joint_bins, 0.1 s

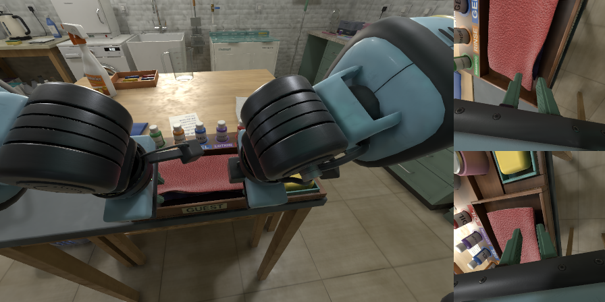R joints 149 30 -97 130 -95 85 12, 438 -86 62, 43 0 -90, -90 1 -43, 25. L joints 143 31 -91 130 83 -90 7, 445 91 63, 42 0 -91, -91 2 -42, 25. Torso joints 282. Base. Head -9 42. Camera 234 -13 339, 73 -11 -67, -15 -99 0

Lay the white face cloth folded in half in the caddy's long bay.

129 130 133 123 138 130 120 73 130 127 133 120 140 125 121 72 128 128 128 128 128 128
